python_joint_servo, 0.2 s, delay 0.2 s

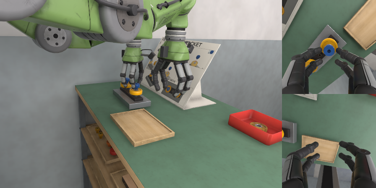R joints -3 -20 88 37 131 133 -122, 500 -178 136, 0 0 -100, -24 -97 0, 54, tips 18 -35 146, 18 35 146, -18 35 146, -18 -35 146. L joints -18 34 6 68 127 138 157, 588 35 92, 0 0 -100, -98 -20 0, 35, tips 18 25 147, 18 -26 146, -18 -25 146, -18 25 146. Torso joints 793. Base. Camera -46 -425 323, 79 51 -33, 56 -83 5
right.servo_j([-0.048, -0.343, 1.541, 0.638, 2.288, 2.317, -2.131])
right.gripper.move(0.054)
right.move_thumb(0.018, -0.035, 0.146)
right.move_index(0.018, 0.035, 0.146)
right.move_middle(-0.018, 0.035, 0.146)
right.move_ring(-0.018, -0.035, 0.146)
left.servo_j([-0.312, 0.591, 0.109, 1.186, 2.221, 2.412, 2.733])
left.gripper.move(0.035)
left.move_thumb(0.018, 0.025, 0.147)
left.move_index(0.018, -0.026, 0.146)
left.move_middle(-0.018, -0.025, 0.146)
left.move_ring(-0.018, 0.025, 0.146)
torso.move(0.793)
base.move(0.000, 0.000, 0.000)

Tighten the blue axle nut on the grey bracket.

right.gripper.move(0.055)
right.move_thumb(0.019, -0.036, 0.146)
right.move_ring(-0.018, -0.036, 0.146)
left.servo_j([-0.312, 0.595, 0.106, 1.180, 2.225, 2.406, 2.728])
left.gripper.move(0.022)
left.move_thumb(0.018, 0.019, 0.146)
left.move_index(0.018, -0.017, 0.146)
left.move_middle(-0.018, -0.021, 0.146)
left.move_ring(-0.018, 0.020, 0.146)
